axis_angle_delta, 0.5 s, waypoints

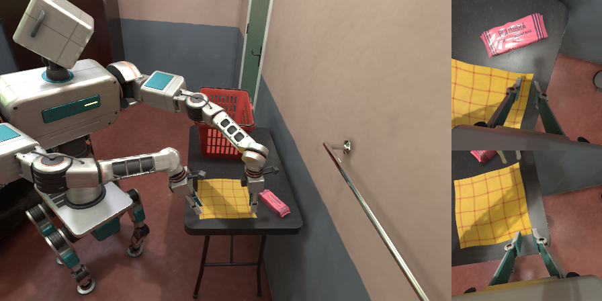R 643 196 56, 28 30 -91, 72 -69 -1, 26. L 797 359 59, 8 9 -99, 73 -69 0, 26. Camera 1175 -363 896, -49 65 -58, 75 65 9

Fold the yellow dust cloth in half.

right position: 1.1 1.1 -3.4; rotation: 0.65 -0.70 -0.30 1.7
left position: 0.5 0.2 -3.8; rotation: 0.71 -0.66 -0.24 2.1
